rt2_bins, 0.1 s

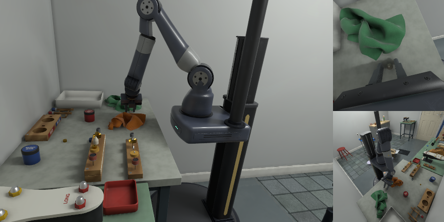R 363 -249 827, 2 -55 -84, -100 -4 0, 33. Base. Camera 430 864 1242, -23 -91 -35, -97 22 8

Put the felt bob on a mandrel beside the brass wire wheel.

0 128 128 126 128 128 128 178 128 128 128
